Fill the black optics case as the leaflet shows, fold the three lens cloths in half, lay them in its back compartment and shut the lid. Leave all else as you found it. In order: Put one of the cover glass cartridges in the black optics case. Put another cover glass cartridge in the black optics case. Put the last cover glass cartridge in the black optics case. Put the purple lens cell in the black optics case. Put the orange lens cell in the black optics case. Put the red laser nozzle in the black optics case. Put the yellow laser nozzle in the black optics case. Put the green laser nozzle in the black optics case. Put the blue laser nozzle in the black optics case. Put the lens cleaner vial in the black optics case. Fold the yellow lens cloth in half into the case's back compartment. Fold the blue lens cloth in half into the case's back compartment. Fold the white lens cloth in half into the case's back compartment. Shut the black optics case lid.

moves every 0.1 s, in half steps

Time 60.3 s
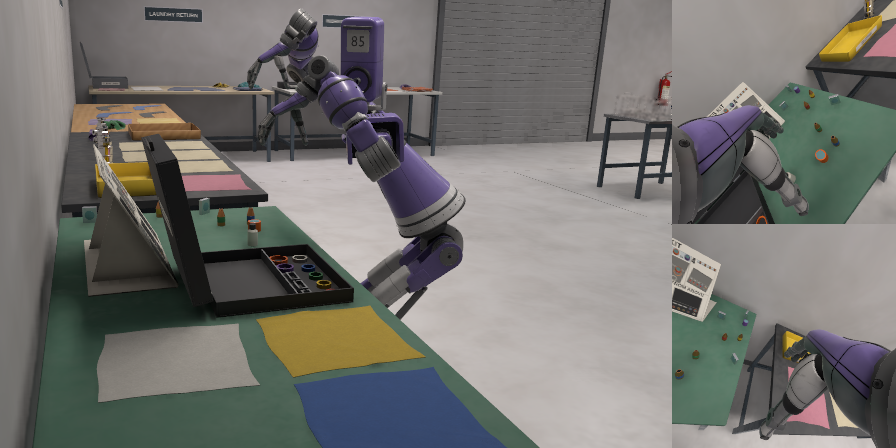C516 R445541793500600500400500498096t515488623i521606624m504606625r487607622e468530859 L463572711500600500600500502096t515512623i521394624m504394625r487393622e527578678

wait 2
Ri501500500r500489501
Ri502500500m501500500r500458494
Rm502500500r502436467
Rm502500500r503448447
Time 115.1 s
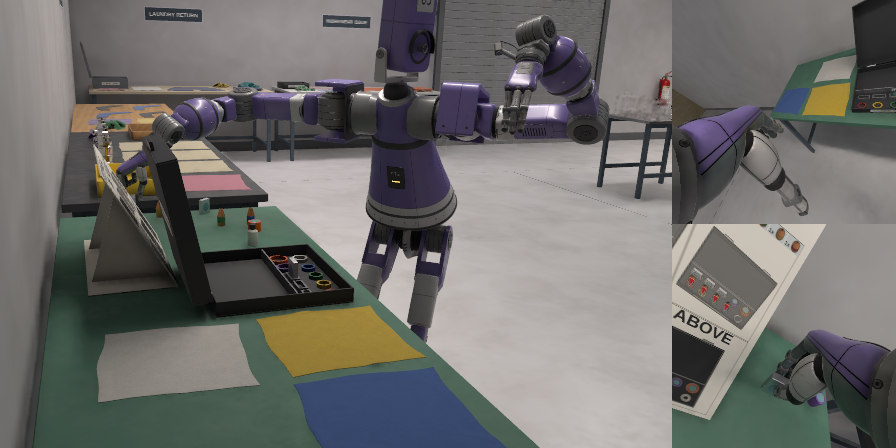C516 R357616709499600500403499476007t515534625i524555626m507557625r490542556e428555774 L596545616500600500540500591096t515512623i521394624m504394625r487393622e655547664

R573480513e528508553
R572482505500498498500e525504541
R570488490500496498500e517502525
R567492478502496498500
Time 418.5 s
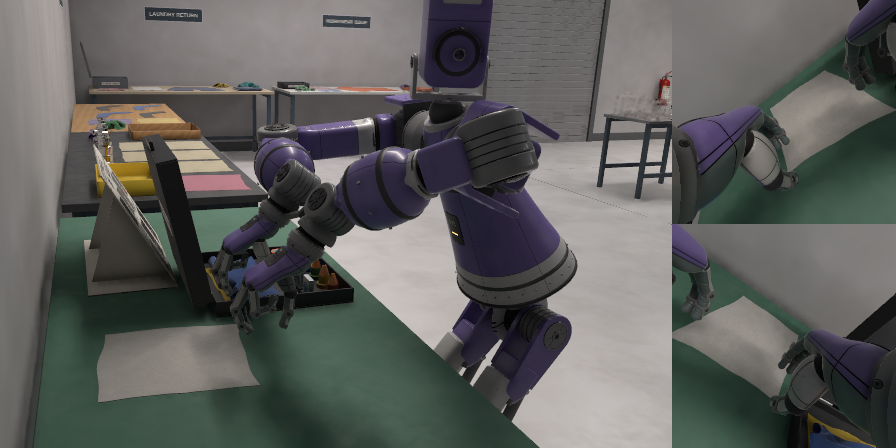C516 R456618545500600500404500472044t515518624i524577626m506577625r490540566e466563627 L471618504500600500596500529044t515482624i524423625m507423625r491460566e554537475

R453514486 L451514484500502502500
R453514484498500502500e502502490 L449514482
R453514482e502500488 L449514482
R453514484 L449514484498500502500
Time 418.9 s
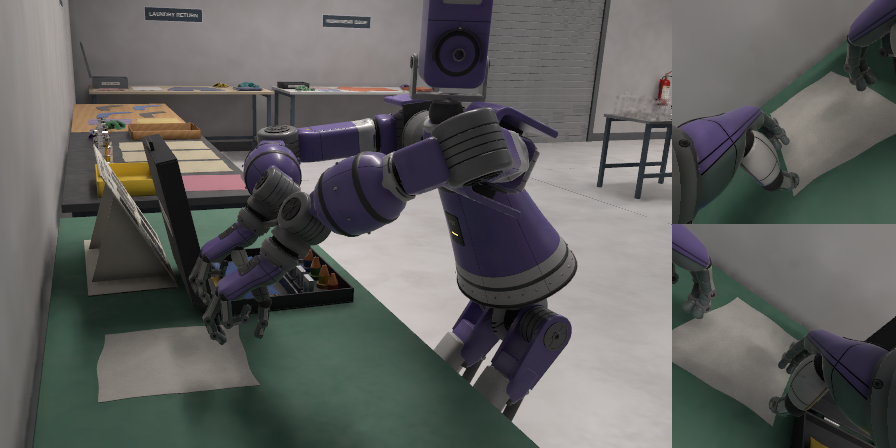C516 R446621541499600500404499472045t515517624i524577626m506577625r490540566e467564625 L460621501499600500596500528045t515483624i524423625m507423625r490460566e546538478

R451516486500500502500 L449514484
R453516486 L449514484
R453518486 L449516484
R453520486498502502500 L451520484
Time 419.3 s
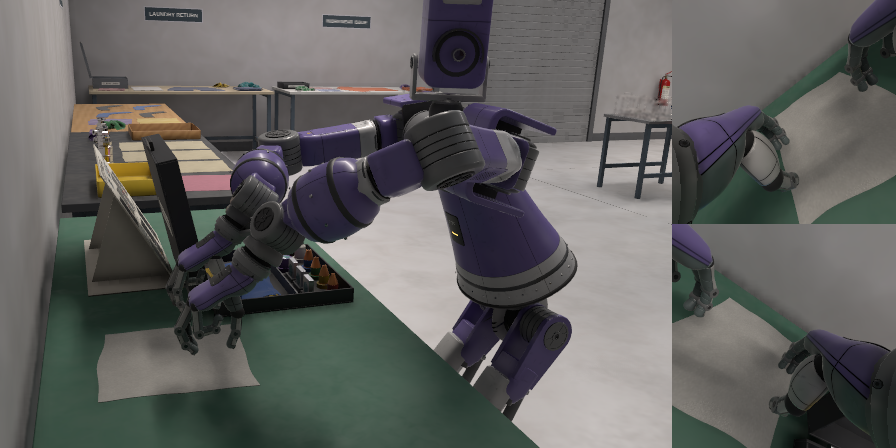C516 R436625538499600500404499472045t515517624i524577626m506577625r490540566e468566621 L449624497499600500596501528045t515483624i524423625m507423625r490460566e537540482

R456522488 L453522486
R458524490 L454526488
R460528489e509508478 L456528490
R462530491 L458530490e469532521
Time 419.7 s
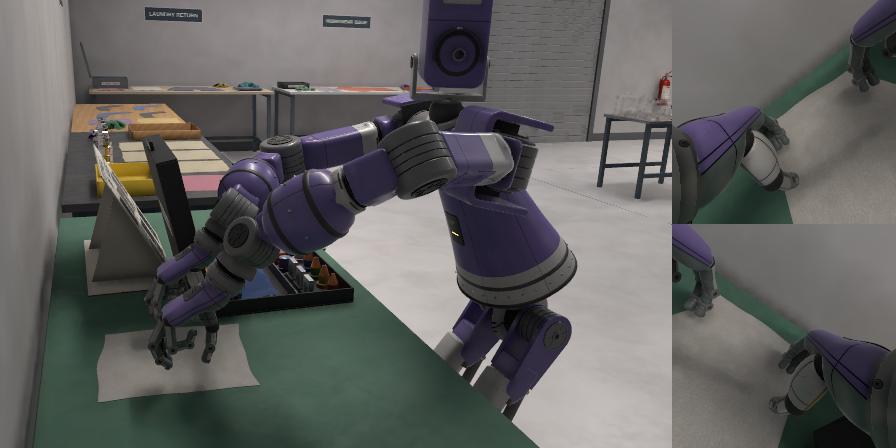C516 R427630536499600500404498472045t515517624i524577626m506577625r490540566e470569616 L439630495499600500596501528045t515483624i524423625m507423625r490460566e528544488

R476528493 L472530493e480540511
R488532498 L484532495e494542502
R496524498 L494526498e498530500
R498518500 L498518500e498520500
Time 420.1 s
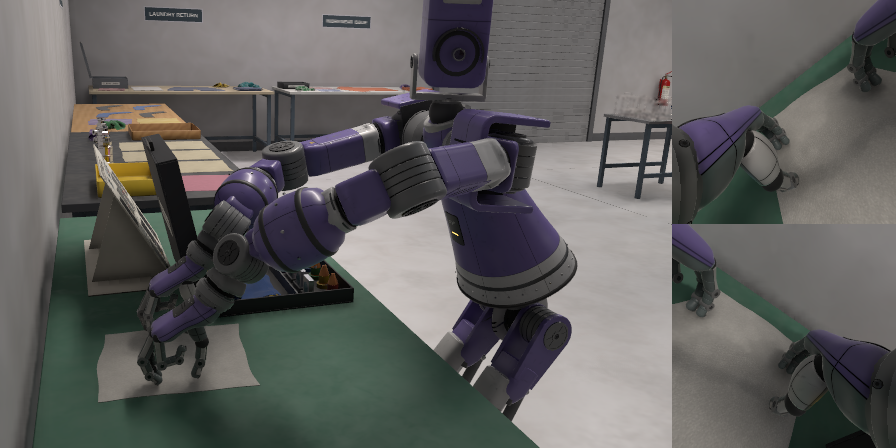C516 R424636535498600499404498472045t515517624i524577626m506577625r490540566e471572613 L436636494499600500596501528045t515483624i524423625m507423625r490460566e525552489

L500510500
hold
hold
hold
R500502500 L500502500
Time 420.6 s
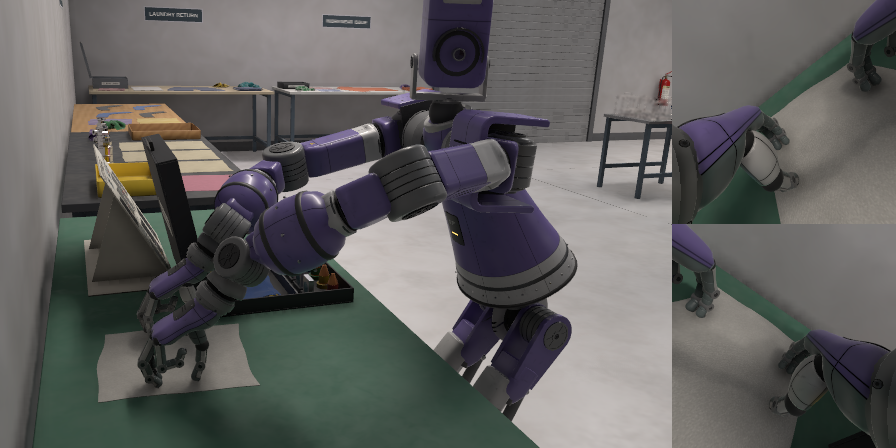C516 R424637535498600499404498472045t515517624i524577626m506577625r490540566e471572613 L436637494499600500596501528045t515483624i524423625m507423625r490460566e526553489

R500506500 L500504500
R500508500 L500506500
R500508500 L500508500
hold
R500510500t500500501
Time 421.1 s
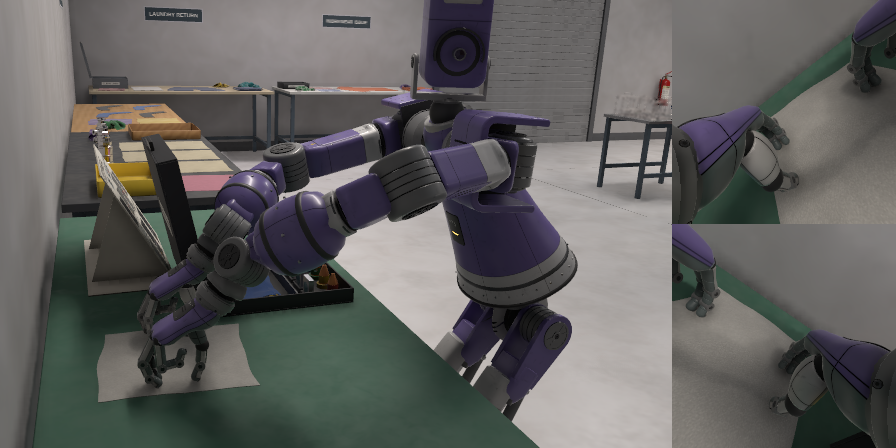C516 R424637535498600499404498472045t514517624i524577626m506577625r490540566e472573613 L436637494499600500596501528045t515483624i524423625m507423625r490460566e525553489

L500510500
R500508500t501500501
Lt500501501
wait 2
Rt501499500 L500508498
R500508500502500500500 Lt501501500
hold
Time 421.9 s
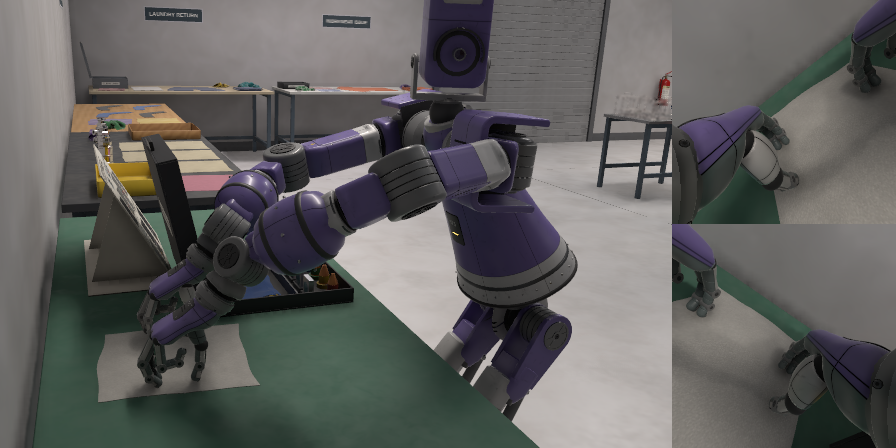C516 R424637535499600500404499472045t515517624i524577626m506577625r490540566e472573613 L436637494499600500596501528045t515483625i524423625m507423625r490460566e525553489

Rt501499500
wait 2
Rt501505500i500494500m500495500 Lt500495500i500505500m500506500
R500508500t500511500i500488500m500489500 Lt500489500i500511500m500511500
Ri500487500m500488500 Lt500488500i500512500m500512500
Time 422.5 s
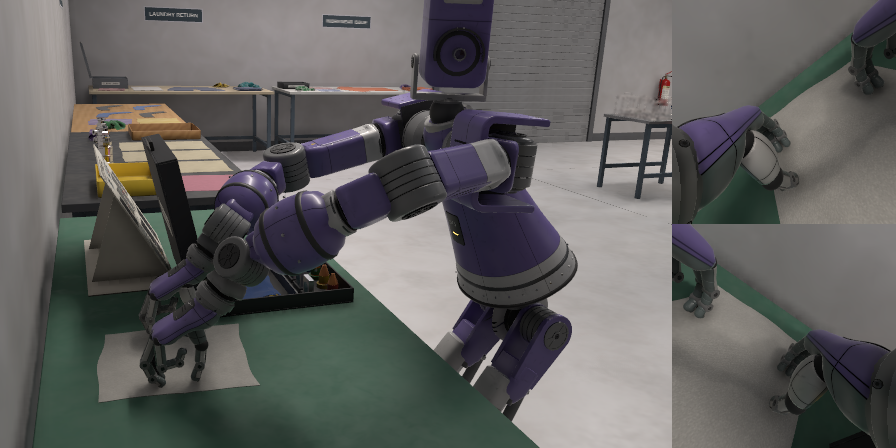C516 R425637535499600500404499472036t514519625i524569626m506570625r490540566e472573612 L436637494499600500596501528036t515481625i524430625m507430625r490460566e525553489

R498510500500500500500t501502500i500495500m500495500 Lt500494500i500511500m500511500
R496510500t501512498i499496499m500497499r500500499 Lt501488498i500503500m500504499r500500499
Rt502522495i499493497m500493497r500500497 Lt502478495i499506498m499507497r500500497
R496508500t503528493i498489497m499490496 Lt500495499i500501500m500501500r500499500
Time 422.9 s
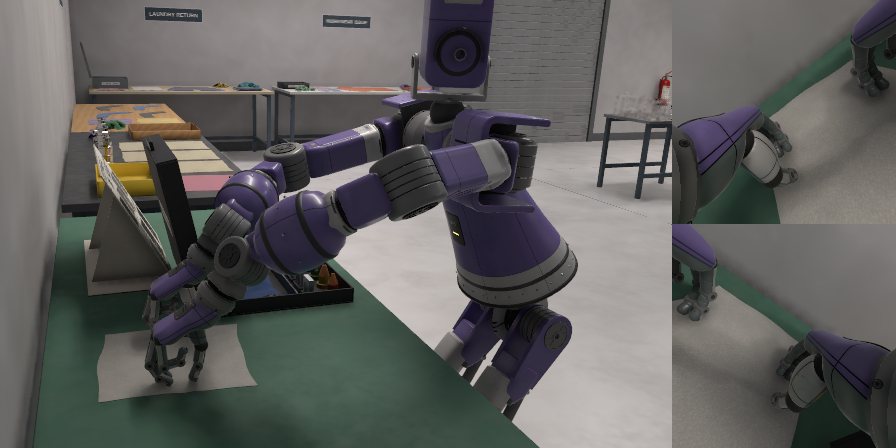C516 R425637535499600500404499472017t515529623i523561624m506562623r490540564e472573612 L437637494499600500596501528018t515472624i523438624m506439624r490460564e525553489

Rr500500497 Lt501490498i500505499m500504499r500500499
Rt502513496i499494499m500494499r500500497 Lt501486496i499507498m500507498r500499498
R500502500t498488505i501505502m501504503r500500503 L500502500500500500500t502479494i499510497m499510496r500500497
Rt499491504i501503501m501504502r500500503 Li499508498r500500497
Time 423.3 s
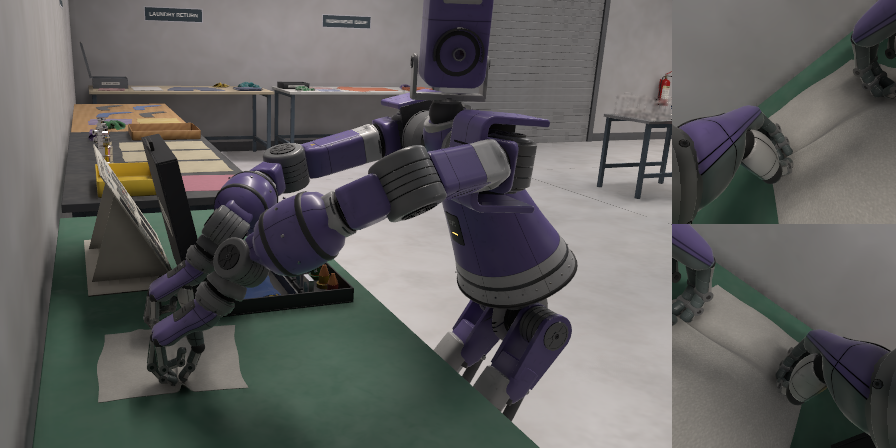C516 R424638535499600500404499472002t516541621i522556623m506558623r490540563e472573612 L436637494499600500596501528000t516460621i523446623m506447622r490459562e525554489

Rt500501500i500498500m500499500r500500501 Lt501489497i499506499m500506499r500500497
R500502500t502514494i499493498m499492497r500500497 Li499506498m500505499
Lt501490496i499507498m500506499r500499497
Rt500506498i500496499m500496499r500500497 Lt501492497m500505499r500499497
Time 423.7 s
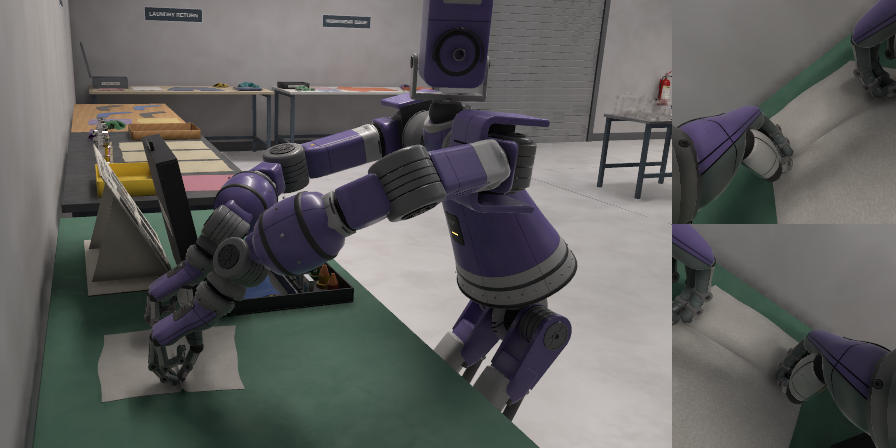C516 R424638535499600500404499472000t516546619i522555623m505553621r490540562e472573613 L436637494499600500596501528000t516460621i523446624m506449623r490459559e525553489

Rt499486505i502507502m501508504r500500504 Lt500496499i500505500m500503500
R500500500i502509503 Lr500499498
R500494500i502510503 Lt500494498i499505499m499503499r500499498
R500488500t499493502i501509502m500504501 Lt500492498i499506498m500504499
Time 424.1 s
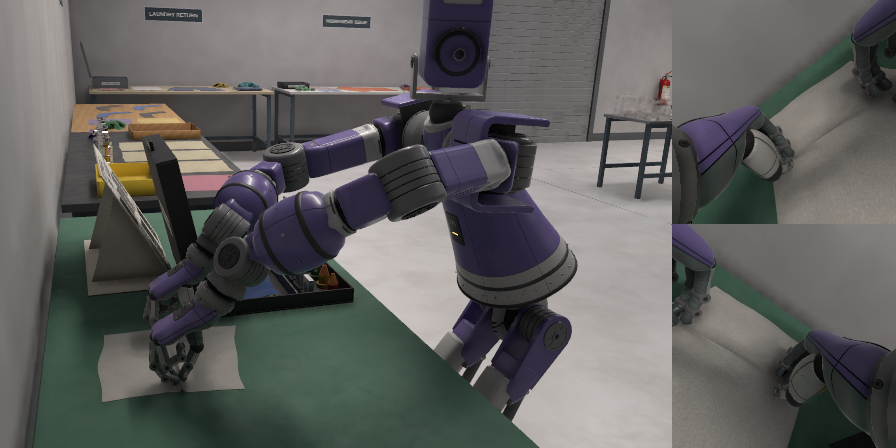C516 R424637535499600500404499472014t515533624i524563626m506561625r490540566e472573613 L436637494499600500596501528000t516461622i523448625m506450623r490457556e525553489

hold
Rt500499500i499499499
Ri499496499 Lt500491497i498506498m499505498
hold
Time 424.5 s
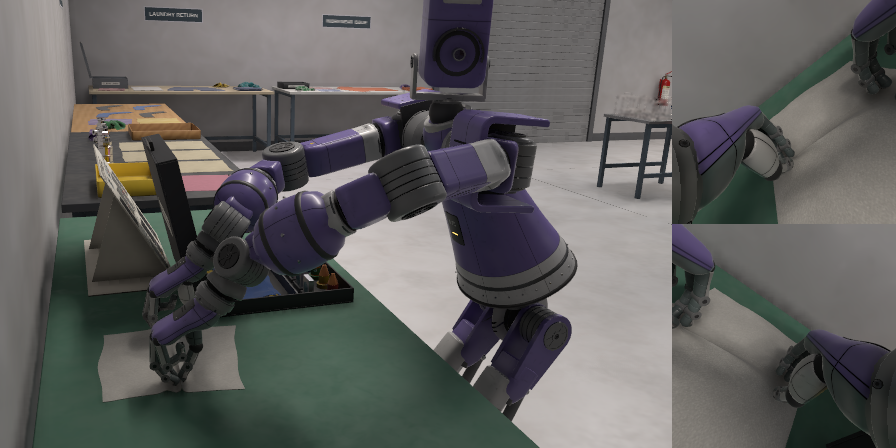C516 R424636535499600500404499472016t515532624i524563625m506562625r490540566e471572613 L436637494499600500596501528000t516461623i524448625m506450624r490457556e525553489

Rt500496500i500502500m500504500
R500498498t500491500i500509500m500509500
Rt500486500i500514500m500514500
R498498498t500486500i500514500m500514500
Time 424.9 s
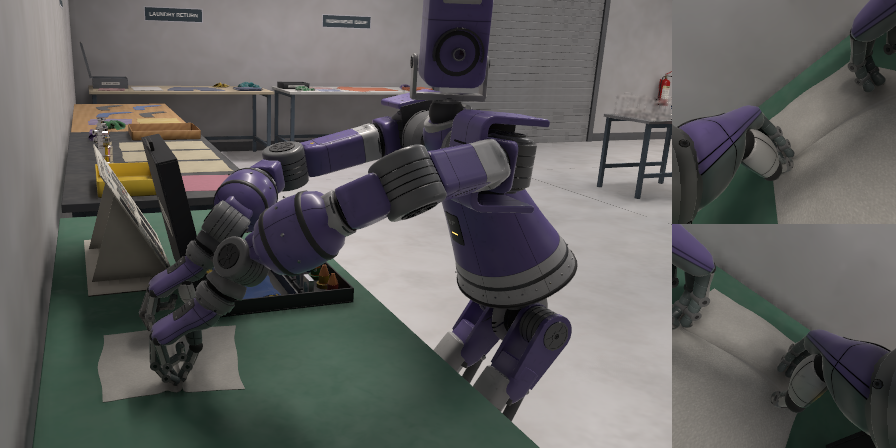C516 R424636535499600500404499472036t515521624i524573625m506573625r490540566e471572613 L436637494499600500596501528000t516461623i523448625m506451624r490457556e525553489

hold
hold
R500502500
hold
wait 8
